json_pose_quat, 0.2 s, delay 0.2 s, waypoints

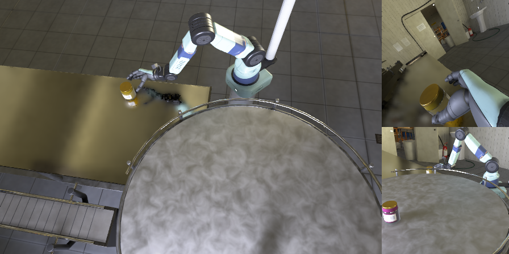R 593 -319 80, 93 0 -37, 0 -100 0, 89, tips 15 -5 125, 21 98 125, 4 101 125, -12 101 122, -28 101 104. Camera 766 580 1223, -22 -38 -90, -81 59 -5
{"arm": {"position": [0.593, -0.319, 0.080], "rotation": [0.001, -0.828, 0.000, -0.560], "gripper": 0.089, "thumb": [0.015, -0.005, 0.125], "index": [0.021, 0.098, 0.125], "middle": [0.004, 0.101, 0.125], "ring": [-0.012, 0.101, 0.122], "little": [-0.028, 0.101, 0.104]}}

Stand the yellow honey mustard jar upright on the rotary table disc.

{"arm": {"position": [0.640, -0.319, 0.062], "rotation": [-0.001, -0.830, -0.002, -0.557], "gripper": 0.086, "middle": [0.004, 0.099, 0.125], "ring": [-0.012, 0.098, 0.121], "little": [-0.028, 0.098, 0.105]}}
